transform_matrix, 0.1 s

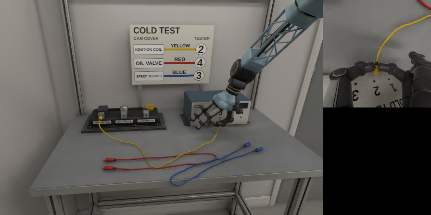R 767 -301 40, 23 23 -94, 28 92 29, 4, tips 0 -16 157, 30 94 176, 0 11 159, -30 98 175. Camera 162 384 498, 77 -50 -39, -54 -84 1
matrix: -0.932 0.278 0.234 0.767 0.331 0.915 0.230 -0.301 -0.151 0.292 -0.945 0.040; gripper: 0.004; thumb: 0.000 -0.016 0.157; index: 0.030 0.094 0.176; middle: 0.000 0.011 0.159; ring: -0.030 0.098 0.175

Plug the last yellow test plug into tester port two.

matrix: -0.933 0.274 0.232 0.770 0.326 0.918 0.227 -0.302 -0.150 0.287 -0.946 0.040; gripper: 0.000; thumb: 0.000 0.000 0.146; middle: 0.000 -0.015 0.141
